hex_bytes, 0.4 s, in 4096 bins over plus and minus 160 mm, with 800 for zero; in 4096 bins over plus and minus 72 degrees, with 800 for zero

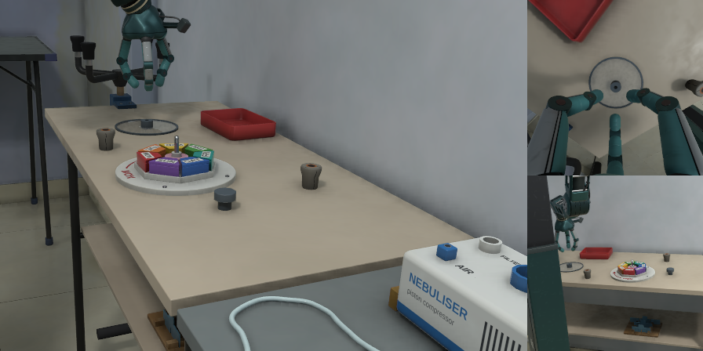R -239 235 1324, 6 100 0, -71 4 -70, 41, tips 0 -29 153, 25 14 153, -25 14 153. Base. Camera 338, 2 31 95, 100 -5 0

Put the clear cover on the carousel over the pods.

7CC81D9C27C77C9735B86800800800800800800800800800800800800
